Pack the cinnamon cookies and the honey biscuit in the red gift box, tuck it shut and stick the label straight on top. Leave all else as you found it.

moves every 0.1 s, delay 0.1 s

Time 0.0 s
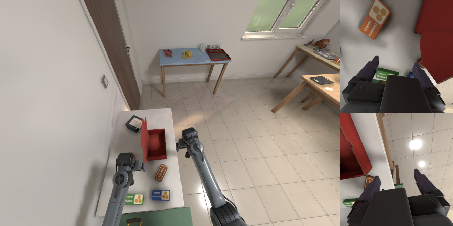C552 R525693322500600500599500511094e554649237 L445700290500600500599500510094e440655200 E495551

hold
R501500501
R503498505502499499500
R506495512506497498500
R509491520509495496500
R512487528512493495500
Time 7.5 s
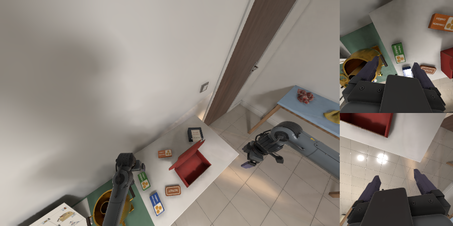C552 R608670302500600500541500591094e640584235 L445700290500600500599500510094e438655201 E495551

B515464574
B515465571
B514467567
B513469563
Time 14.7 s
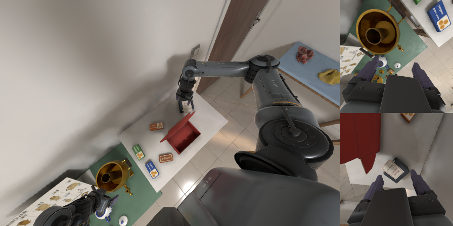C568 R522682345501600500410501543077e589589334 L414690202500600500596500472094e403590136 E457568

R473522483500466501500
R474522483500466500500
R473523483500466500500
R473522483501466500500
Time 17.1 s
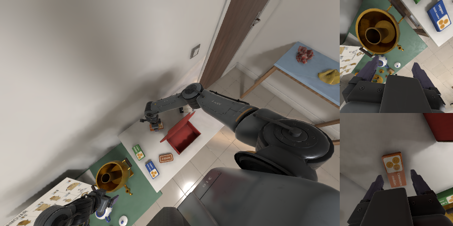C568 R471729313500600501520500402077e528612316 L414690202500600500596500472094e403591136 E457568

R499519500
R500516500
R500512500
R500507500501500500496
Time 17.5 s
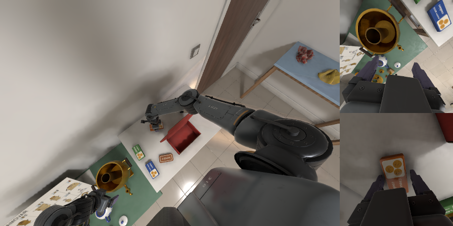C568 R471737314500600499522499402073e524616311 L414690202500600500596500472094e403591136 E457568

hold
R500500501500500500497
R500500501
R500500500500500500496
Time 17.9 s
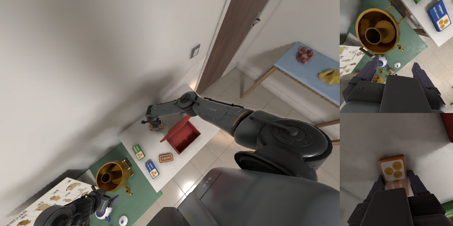C568 R471739314500600500522500402066e524617309 L414690202500600500596500472094e403591136 E457568

hold
R500500500500500500496
hold
R500500500500500500496
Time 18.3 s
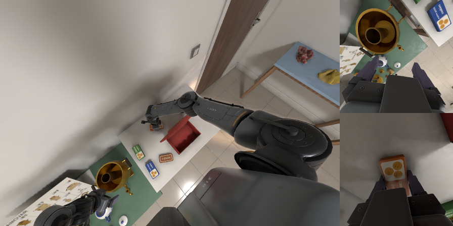C568 R471739314500600500522500402058e524617309 L414690202500600500596500472094e403591136 E457568

hold
R500500500500500500496
hold
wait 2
R499483496500506500496
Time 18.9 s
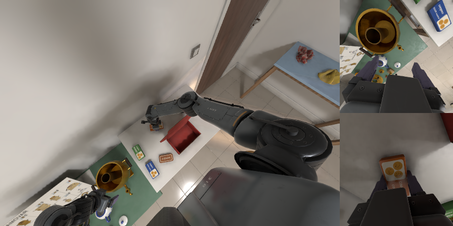C568 R471739314500600500522500402055e524617309 L414690202500600500596500472094e403591136 E457568

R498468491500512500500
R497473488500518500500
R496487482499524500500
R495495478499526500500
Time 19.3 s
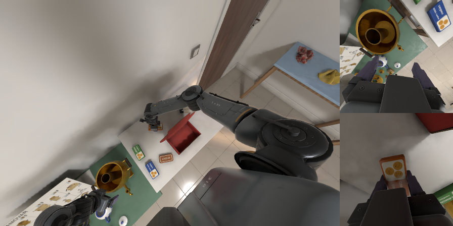C568 R470729309500600500500500400055e528614315 L414690202500600500596500472094e403591136 E457568

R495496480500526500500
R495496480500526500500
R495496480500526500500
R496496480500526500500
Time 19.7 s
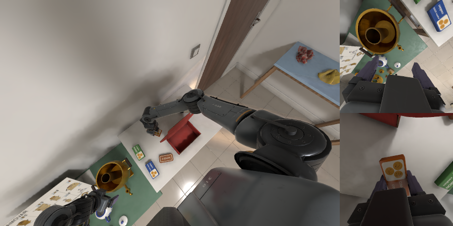C568 R468727300500600500460500408055e530617313 L414690202500600500596500472094e403591136 E457568

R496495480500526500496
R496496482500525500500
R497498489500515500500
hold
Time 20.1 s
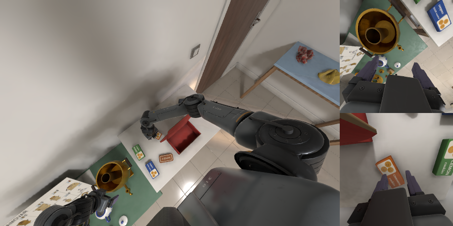C568 R466725292500600500429500430051e531622309 L414690202500600500596500472094e403591136 E457568

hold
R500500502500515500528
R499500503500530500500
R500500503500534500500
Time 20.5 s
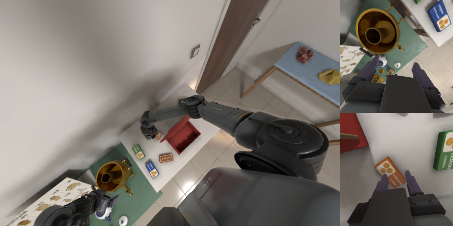C568 R466725292500600500418500443050e531623308 L414690202500600500596500472094e403591136 E457568

R500500503500534500500
R500500504500534500500
R500500504500534500500
R499500503500533500500
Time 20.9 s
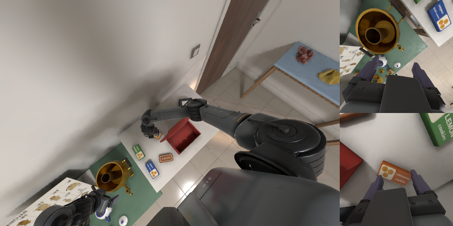C568 R466725294500600500400500493078e534626306 L414690202500600500596500472094e403591136 E457568

R499500503500533500500
R499500503500534500500
R500500504500534500500
R500500503500534500500
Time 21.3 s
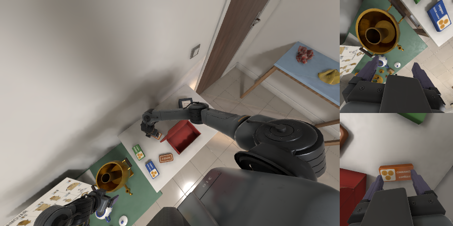C568 R465725295500600500410500544078e536630303 L414690202500600500596500472094e403591136 E457568

R500500503500534500500
R500500503500534500500
R500500504500534500500
R499500504500534500500
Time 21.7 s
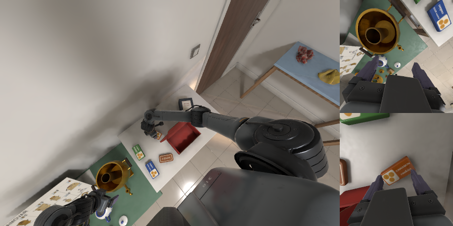C568 R466725297500600500445500583078e538633299 L414690202500600500596500472094e403591136 E457568

R499500503500534500500
R500500503500533500500
R500500504500533500500
R499500504500534500500
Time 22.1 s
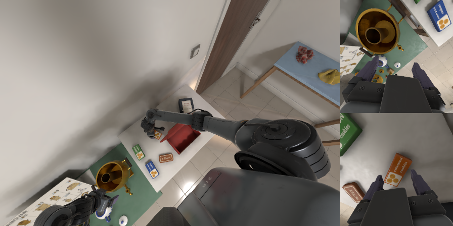C568 R465725298500600500494500600078e540636294 L414690202500600500596500472094e403591136 E457568

R499501503501533500500
R500507502501529500500
R500512502500523500500
R500509502500513501500
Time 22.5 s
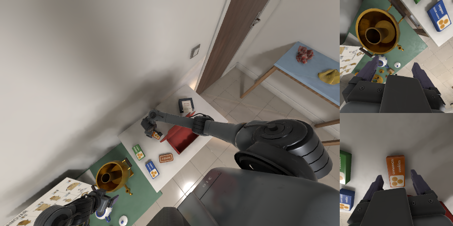C568 R465727300501600500541500591078e541639289 L414690202500600500596500472094e403591136 E457568

R500503501500504501500
hold
hold
hold
hold
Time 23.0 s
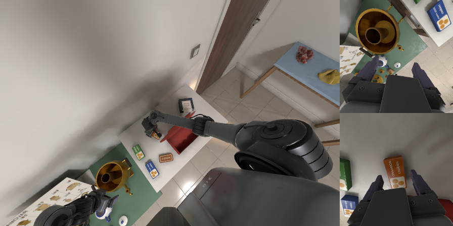C568 R465728300500600500548500588078e542640288 L414690202500600500596500472094e403591136 E457568

R499508499
R499517498500500500496
R499519498
R500517500
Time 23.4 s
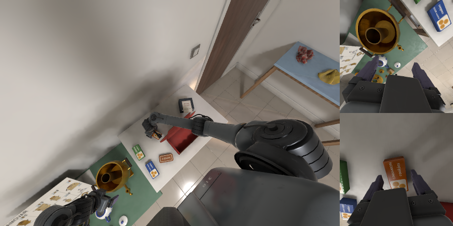C568 R465733299500600500548500588078e540640288 L414690202500600500596500472094e403591136 E457568

R500513501
R500510500500500500496
R501507498
R501502498500500500496
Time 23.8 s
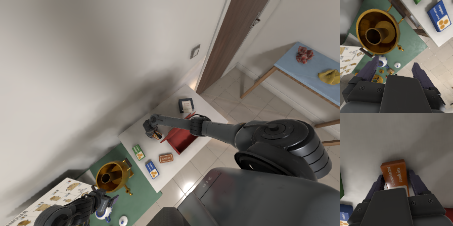C568 R465739300500600500548500588070e538639288 L414690202500600500596500472094e403591136 E457568

hold
R500499501500500500496
hold
R499500500500500500496
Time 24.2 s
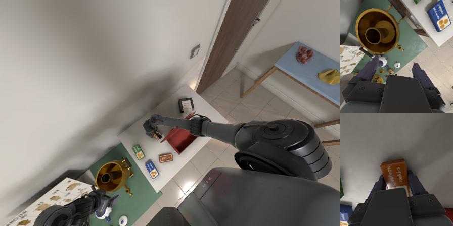C568 R465739300500600500548500588062e538639288 L414690202500600500596500472094e403591136 E457568

hold
R500500500500500500496
hold
R500500500500500500496
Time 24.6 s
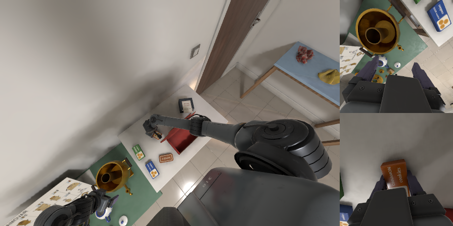C568 R465739300500600500548500588055e537639288 L414690202500600500596500472094e403591136 E457568

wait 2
R495482493500502500500
R488466486500504500500
R478471476500508500506
R470483467500512500500
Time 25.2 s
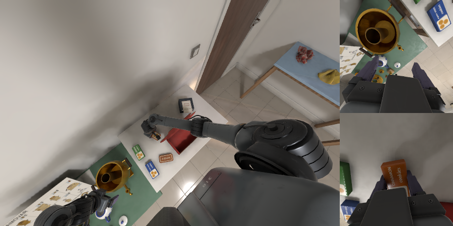C568 R462731297500600500550500587055e539640286 L414690202500600500596500472094e403591136 E457568

R472488458500510500500
R480487455500507500500e488502479
R494485454500505500500e500506478
R506483454500504500500
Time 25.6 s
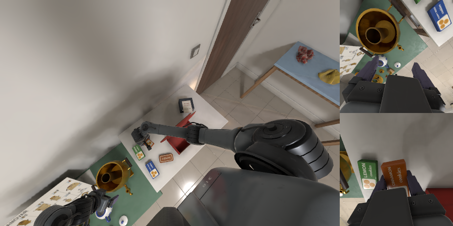C568 R451725279500600500562500578054e532641277 L414690202500600500596500472094e403591136 E457568

R519483456500503500500
R528484461500503500500
R536485469499503500500
R541486474499502499500
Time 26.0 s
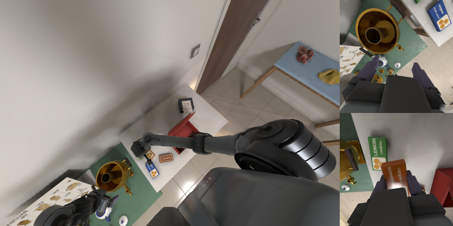C568 R458717260499600500567500574054e543647265 L414690202500600500596500472094e403591136 E457568

R546488481500502499500
R548489486500502500500
R550491493500502499500
R550493498500502499500
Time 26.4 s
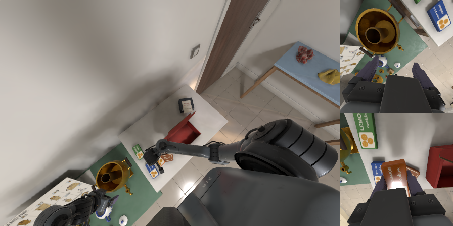C568 R478711251499600500569501572054e564650255 L414690202500600500596500472094e403591136 E457568

R550495504500502500500
R550496511500502500500e545491490
R548497518e541490490
R545499523500502499500e538489490
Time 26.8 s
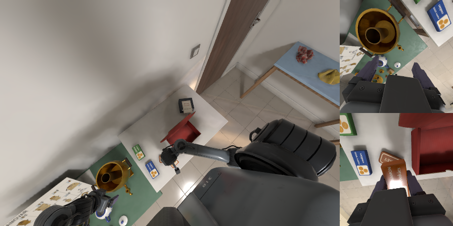C568 R501708253499600500571501570054e585647249 L414690202500600500596500472094e403591136 E457568

R541502529e530489489
R537504535500501500500e520490488
R531505540500502500500e509495484
R526506543e497500483
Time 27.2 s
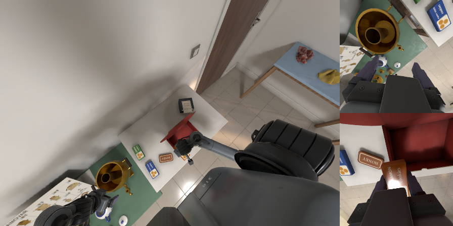C568 R520709266499600500573501568054e599642244 L414690202500600500596500472094e403591136 E457568

R521508545501501499500e485504488
R517509548501502499500e478508496
R513509549e473510501
R510509545500501500500e474509506
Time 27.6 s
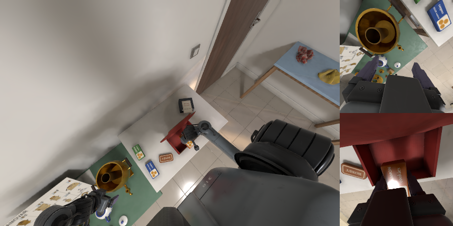C568 R530712286500600500575500567054e593643238 L414690202500600500596500472094e403591136 E457568

R505505528500501500500
R501501510
hold
hold
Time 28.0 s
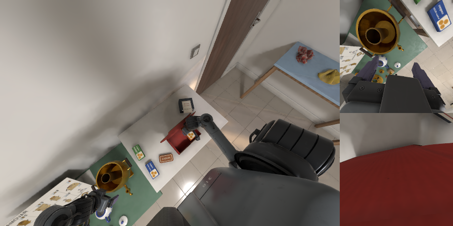C568 R532715299500600500575500566054e585646240 L414690202500600500596500472094e403591136 E457568

R498512500500499500500
R497525500500498500500
R501533501
R500535499
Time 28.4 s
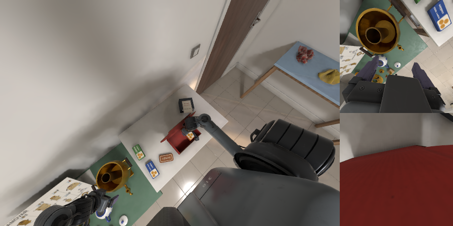C568 R532720299501600500574500567054e594645249 L414690202500600500596500472094e403591136 E457568

R500531499
R500525500
R501518500
R500512500
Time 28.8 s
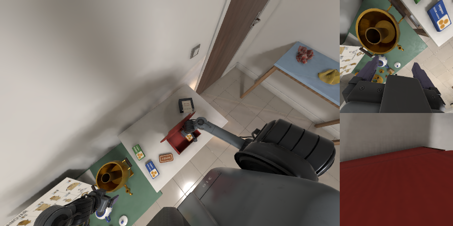C568 R532734299500600500574500567054e600642260 L414690202500600500596500472094e403591136 E457568

R500506500
R500503500500500500512
R500501500
hold
